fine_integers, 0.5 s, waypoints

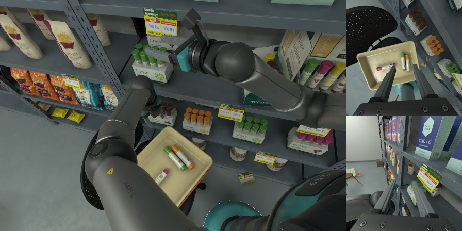R 512 52 1275, 90 33 -27, 34 -94 0, 47. L 511 125 952, 8 -3 -100, 21 -98 5, 47. Camera 105 174 1600, 51 -15 -85, -46 -88 -11
51183,5158,127493,-23157,-4115,-17500,4700,51137,12474,95199,30780,3321,1249,4700

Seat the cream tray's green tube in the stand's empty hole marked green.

51200,5163,115294,-23160,-4120,-17510,4700,51120,12464,82888,30778,3316,1238,4700
